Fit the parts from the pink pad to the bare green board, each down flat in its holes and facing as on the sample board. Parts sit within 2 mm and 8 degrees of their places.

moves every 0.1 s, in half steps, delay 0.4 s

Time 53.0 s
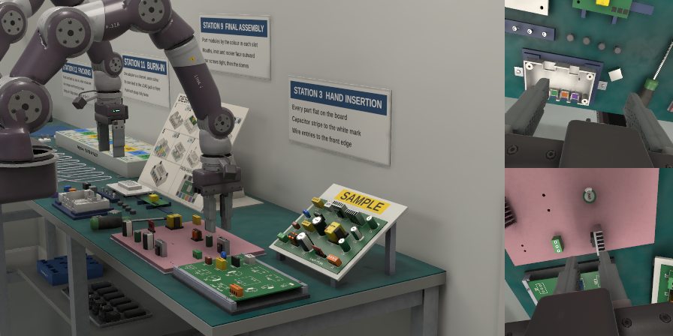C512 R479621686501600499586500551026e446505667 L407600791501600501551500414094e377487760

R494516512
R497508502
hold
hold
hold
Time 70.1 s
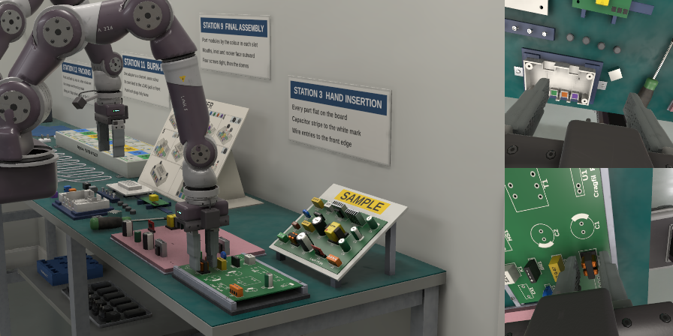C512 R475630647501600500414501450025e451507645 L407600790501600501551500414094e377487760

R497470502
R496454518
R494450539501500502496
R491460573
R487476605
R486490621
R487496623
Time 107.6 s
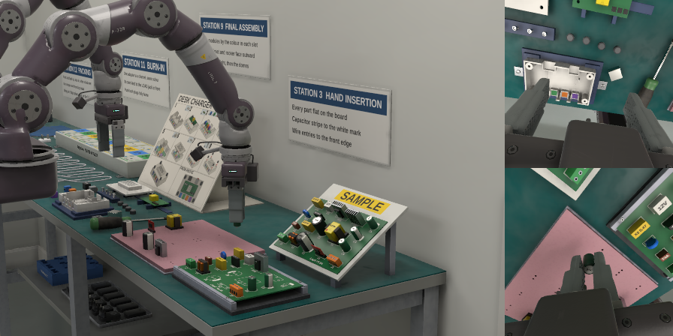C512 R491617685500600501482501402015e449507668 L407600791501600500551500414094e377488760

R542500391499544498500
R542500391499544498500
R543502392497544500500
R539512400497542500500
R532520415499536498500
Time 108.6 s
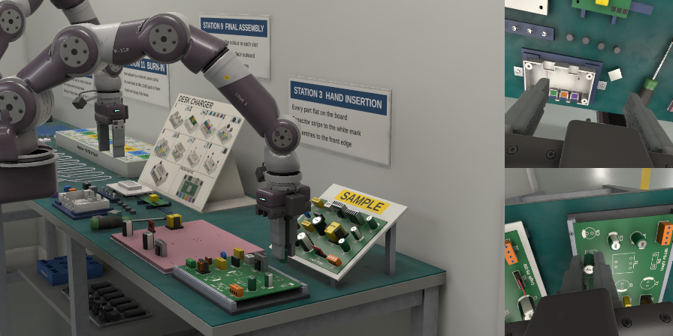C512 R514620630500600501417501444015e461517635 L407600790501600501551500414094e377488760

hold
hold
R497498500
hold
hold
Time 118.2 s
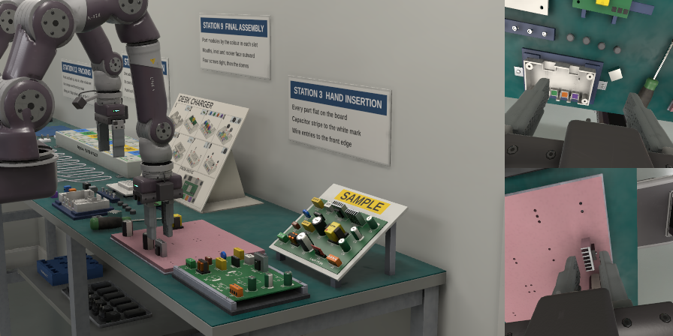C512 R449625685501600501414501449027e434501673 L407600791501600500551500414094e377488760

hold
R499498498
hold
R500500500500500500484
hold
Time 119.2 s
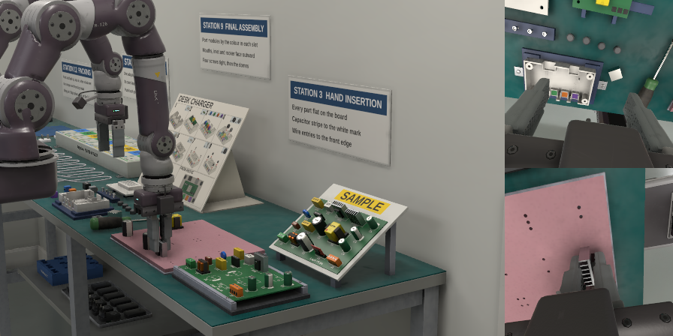C512 R449632685500600500414501450016e437507676 L407600791501600500551500414094e377488760

R499462498
R499448496500498500500
R512442486500484500500
R530444473500466500500
R548460460498446501500
R561478451498428501500
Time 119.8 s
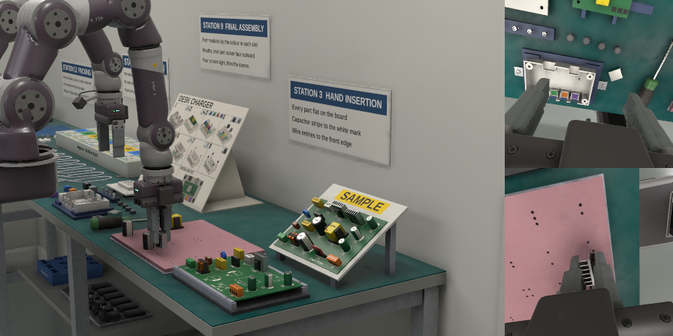C512 R449626684501600500414501449016e435503674 L407600791501600500551500414094e377488760

R567490446499414498500
R569496445499404498500
R566500445499402498500
R566500445499400498500
R568500444499400498500
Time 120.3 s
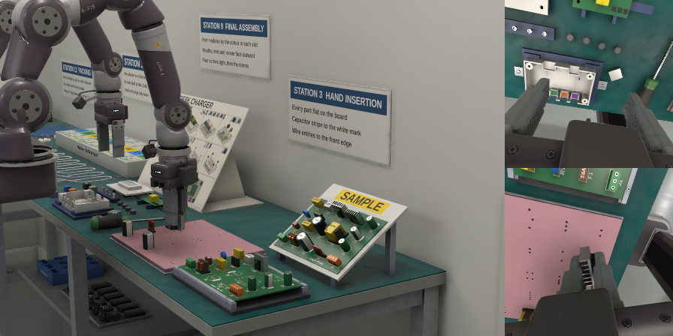C512 R461615676500600501447501415016e434494664 L407600791501600500551500414094e377488760

R566500445499400498500
R566500445499402498500
R566500445499402498500
R567500446499400498500
R567500446499400498500
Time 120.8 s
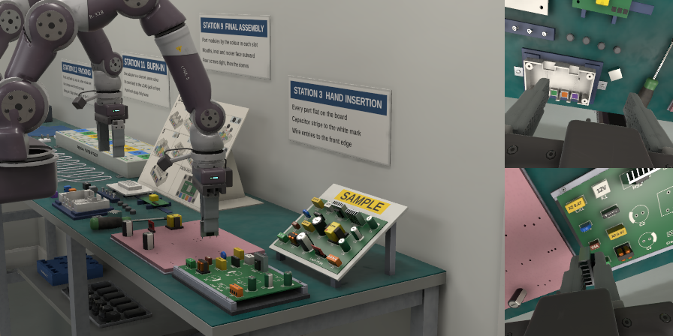C512 R479615661500600501536501407016e443498653 L407600791501600500551500414094e377488760

R567504446499400498500
R565512446499402498500
R558524453500410497500
R545532463500420497500
R524538478498436497500
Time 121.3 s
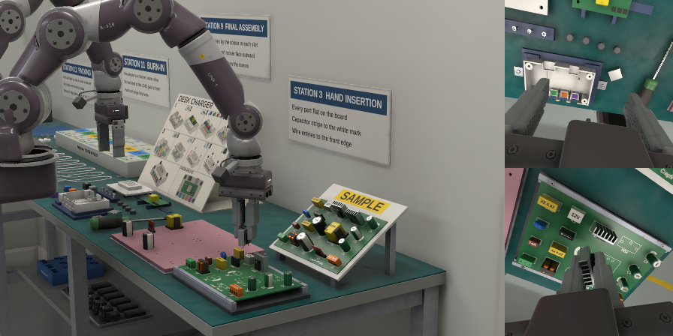C512 R497615647500600501596501473016e452504645 L407600790501600500551500414094e377488760

R509538491498454497500
R500530500499474498500
R498518501
hold
R497500500
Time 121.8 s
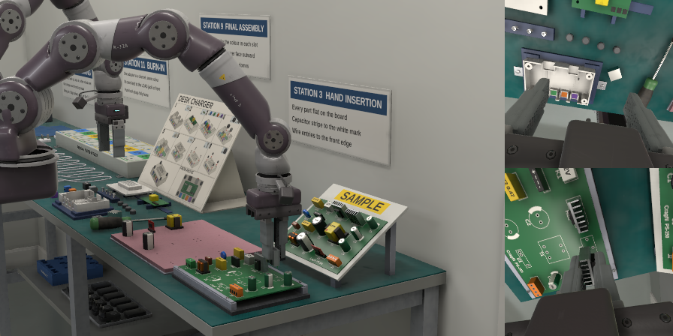C512 R509623637500600501590500544016e459516638 L407600790501600501551500414094e377488760

hold
hold
hold
hold
R498500501
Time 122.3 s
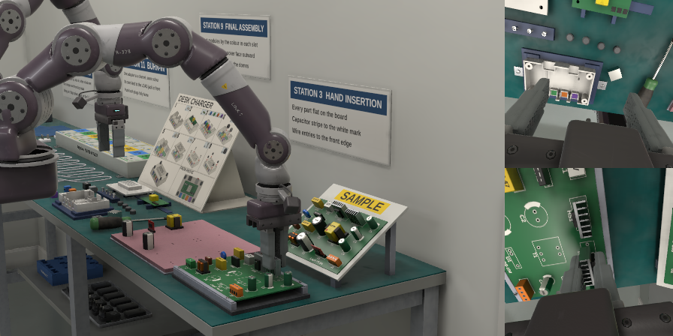C512 R509626637500600500586500551016e461519639 L407600790501600501551500414094e377488760

R498502501502500499500
R497506500
R497506500
R499506498
R497506500
R497506500
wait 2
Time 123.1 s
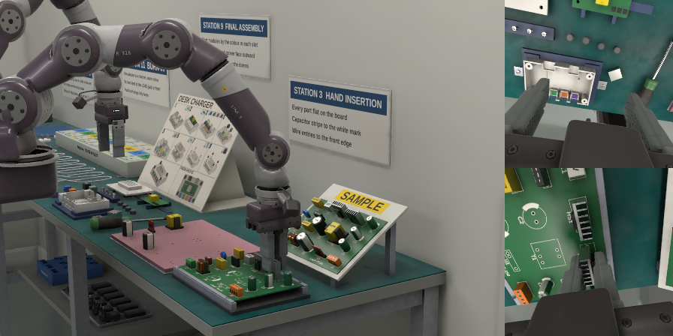C512 R509628637501600501586499551016e461520638 L407600790501600501551500414094e377488760

R500500500500500500510
R500500500500500500508
R497498500
hold
hold
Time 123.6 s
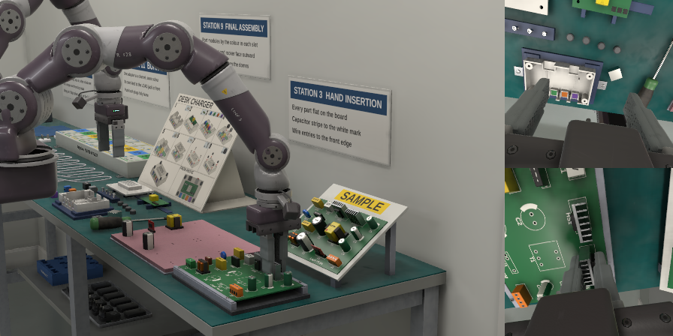C512 R509629637501600501586499551016e461521638 L407600790501600501551500414094e377488760

hold
hold
R500484500
R498466501
R494444502
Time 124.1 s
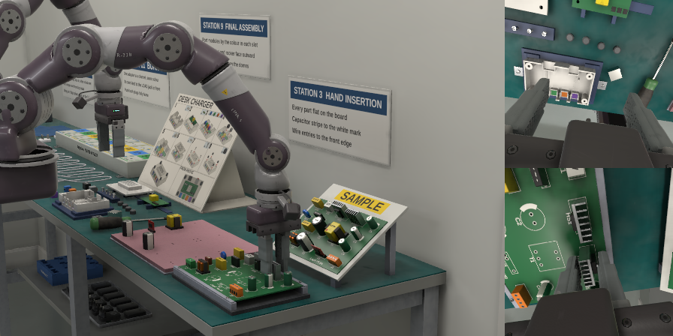C512 R509629637501600501586499551024e461521638 L407600790501600501551500414094e377488760

R488432511500500500492
R466438542
R442456574
R428476591
R423490598
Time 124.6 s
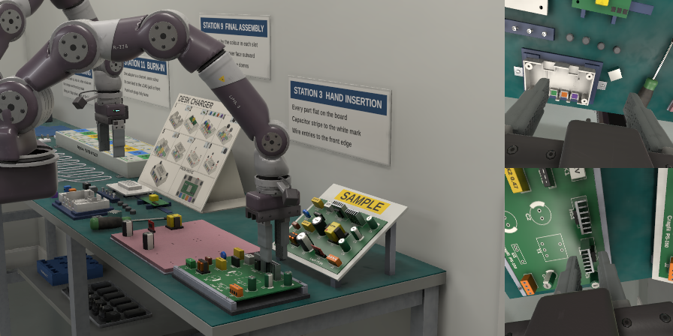C512 R509621638501600501586498551024e459516638 L407600790501600501551500414094e377488760

R423498598
R423500598
R423500598
R423500598
R421500599
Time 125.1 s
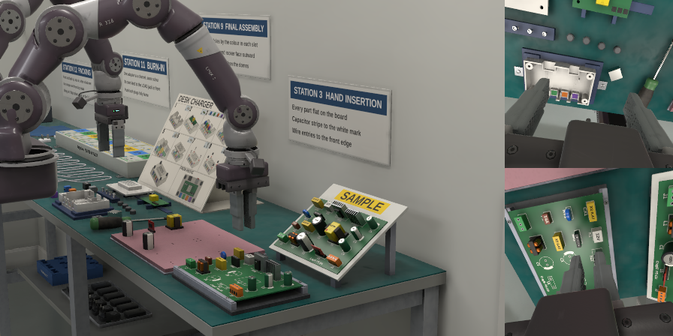C512 R492613659501600500586499551016e449502650 L407600791501600500551500414094e377488760

R424500599
R424500597
R423500598
R423500598
R423500598
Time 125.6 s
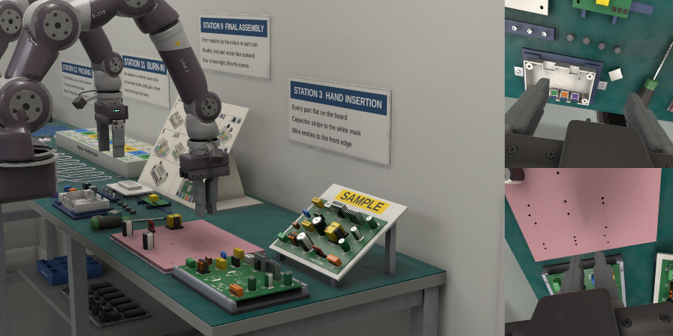C512 R472613686501600500586499551016e439498666 L407600791501600501551500414094e377488760

R424502597
R426506595
R433520585
R445534571
R466546542
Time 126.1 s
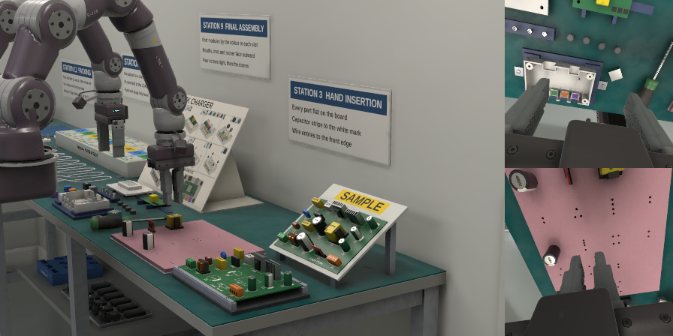C512 R451613713501600500586499551016e427497682 L407600791501600501551500414094e377488760

R486552515
R496542501
R499526498
R500512497
hold
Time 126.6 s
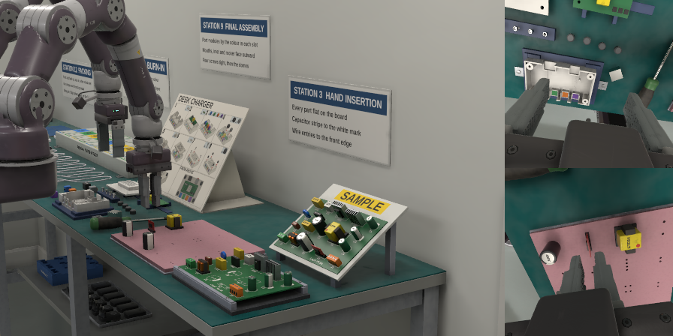C512 R438621731500600500586500551016e419505696 L407600791501600500551500414094e377488760

R499498498
hold
R499500498
R499514498
R500526497500502500500
R500528497
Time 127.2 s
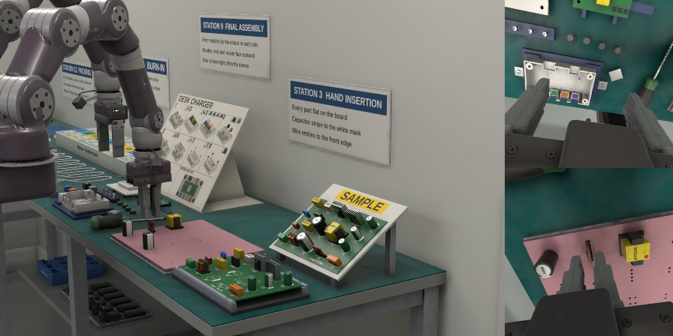C512 R438626731500600501586499551016e420510698 L407600791501600500551500414094e377488760

R498522497
R498512497
hold
hold
hold
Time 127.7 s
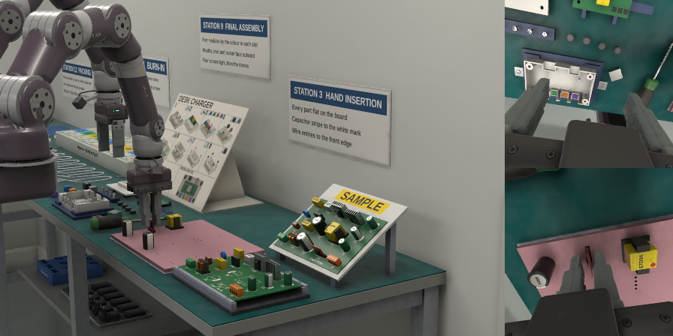C512 R438632731500600501587500550016e421514700 L407600791501600500551500414094e377488760

hold
R499498498500500500484
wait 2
R500498497
R500496497
R500484497
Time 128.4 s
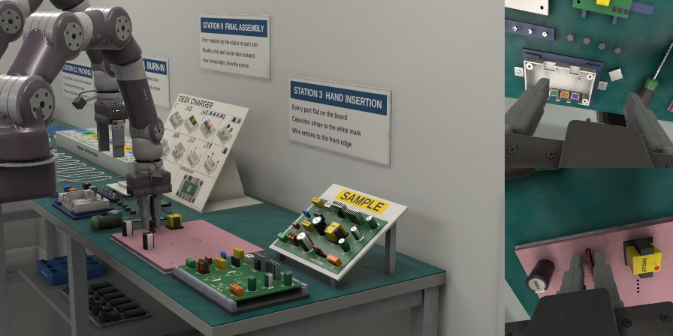C512 R438633731500600501587500550005e422515700 L407600791501600500551500414094e377488760

R500470497
R503456488
R510446473
R522452442
R536470413
R543486400
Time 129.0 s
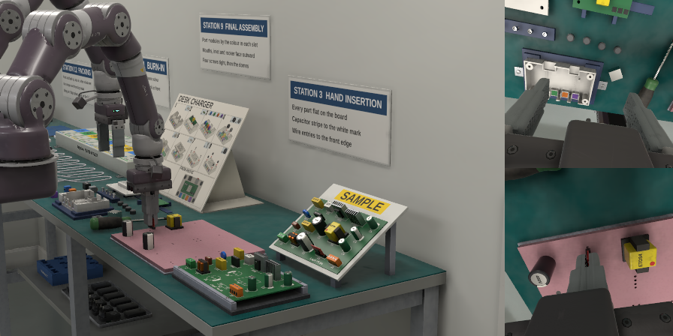C512 R438630731500600501587499550003e421512699 L407600791501600500551500414094e377488760

R546494396
R544498394
R544500394
R543500395
R544500397
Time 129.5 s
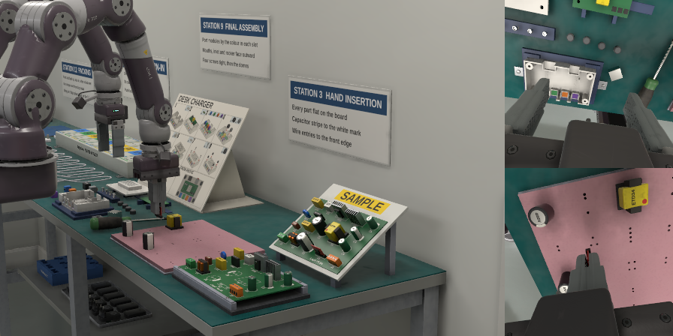C512 R445620714500600502587499550003e425502687 L407600791501600500551500414094e377488760

R544500394
R547500394
R546500396
R546498396
R546498396
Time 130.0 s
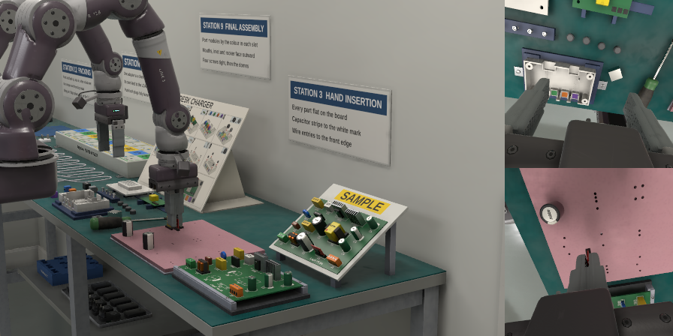C512 R458620686500600502587499550003e435499670 L407600791501600500551500414094e377488760

R546500396497498500500
R546500396
R547500397
R543506405
R535514415
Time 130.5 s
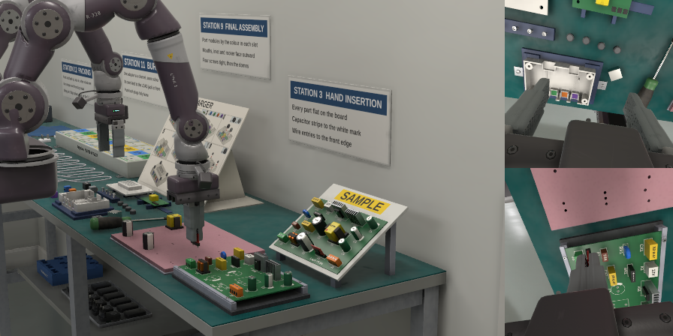C512 R471620658500600502587499550003e443499651 L407600791501600500551500414094e377488760

R528522436
R518528457
R509526479
R501520492
R499510498
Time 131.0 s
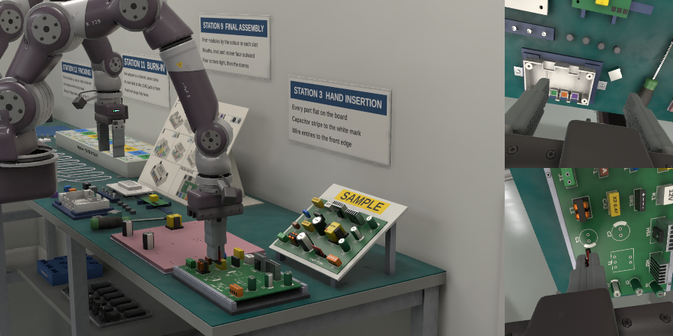C512 R482621632500600501586500550003e448504635 L407600790501600500551500414094e377488760

hold
hold
hold
hold
hold
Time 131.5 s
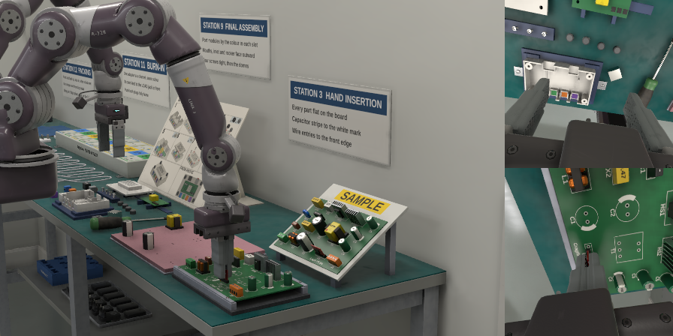C512 R485627626500600500586500551003e452509631 L407600790501600501551500414094e377488760

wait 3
R497502500
R498506501
R498506501
R497506500
R497506500
R497504500
hold
hold
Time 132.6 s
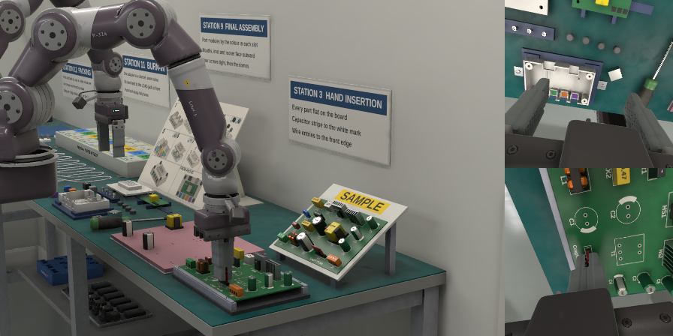C512 R485629626500600500586500551003e452510631 L407600790501600501551500414094e377488760

R500500500502500499510
hold
hold
R497498500
hold
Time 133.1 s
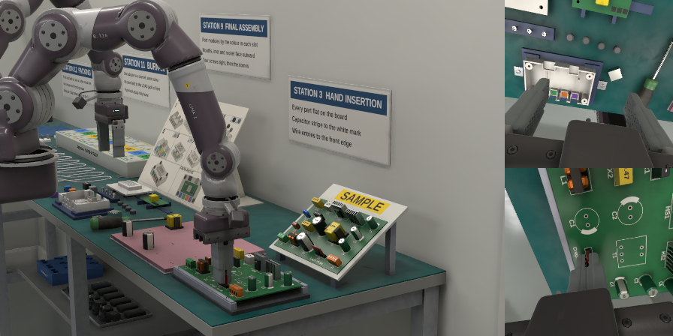C512 R485630626500600500586500551003e453511631 L407600790501600501551500414094e377488760

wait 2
R497484500
R498466501
R493448507
R485438521500500500522
R464448553
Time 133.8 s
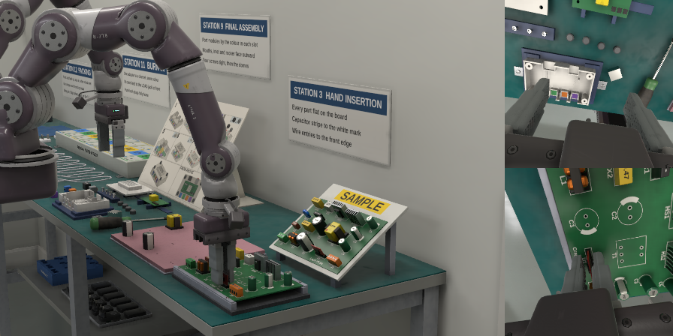C512 R485630626501600501586499551013e453511631 L407600790501600501551500414094e377488760

R445466584
R437482600
R434492604
R434498604
R434500604501500502500
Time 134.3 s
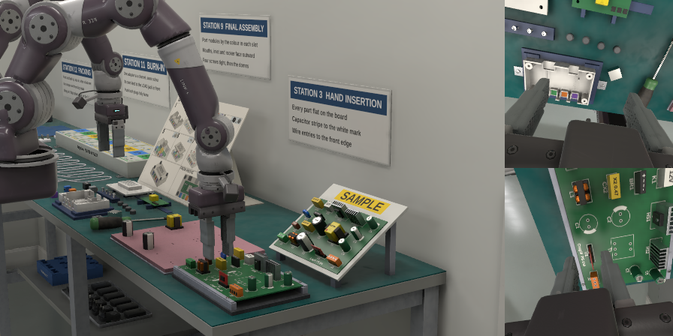C512 R481618632501600501586499551035e446500635 L407600790501600501551500414094e377488760

R432500604
R432500604
R433500605
R434502604
R440506595
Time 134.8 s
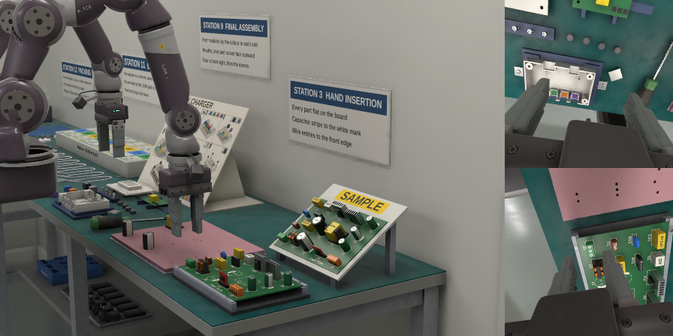C512 R464616660501600500586499550035e437494653 L407600791501600501551500414094e377488760

R448514582
R460526561
R472534540
R485530521
R495522506
